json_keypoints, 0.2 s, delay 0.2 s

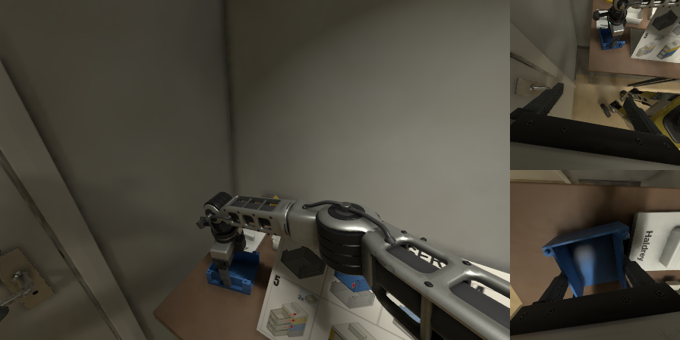R 509 21 878, -4 -11 -99, 94 -35 0, 87. L 298 294 1166, 36 -33 -87, -68 -73 0, 110. Base. Head -5 27. Camera 131 -8 1385, 88 -7 -46, -8 -100 0
{"right": {"points": [513.2, 34.9, 997.4, 458.3, 40.2, 878.1, 558.9, 2.8, 878.4]}, "left": {"points": [254.3, 333.9, 1270.7, 253.2, 246.2, 1166.1, 341.8, 341.3, 1166.3]}, "base": [0.0, 0.0, 0.000], "head": [-0.084, 0.479]}

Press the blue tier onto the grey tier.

{"right": {"points": [514.0, 34.4, 1028.4, 463.8, 38.1, 909.1, 554.9, 3.8, 909.4]}, "left": {"points": [254.3, 333.8, 1270.8, 253.2, 246.2, 1166.2, 341.8, 341.3, 1166.4]}, "base": [-0.2, 0.0, 0.000]}
